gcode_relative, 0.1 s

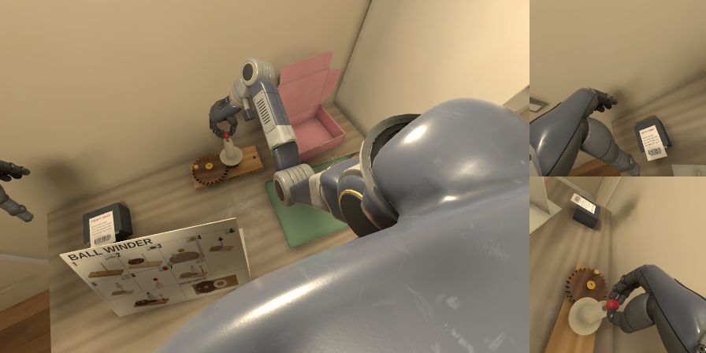R 553 -181 227, 1 0 -100, 50 87 0, 13, tips 15 32 124, 24 60 125, 7 60 125, -10 43 56, -22 42 51. L 508 289 390, 0 0 -100, -100 0 0, 96, tips 15 12 123, 21 -106 124, 4 -106 125, -13 -107 122, -28 -104 102. Base. Head -33 62. Camera 88 -34 795, 39 -26 -88, -55 -84 0

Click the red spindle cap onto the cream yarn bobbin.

T1 G91 G1 X-0.3 Y-0.3 Z-2.5 A0.0 B0.0 C0.0 S0.0
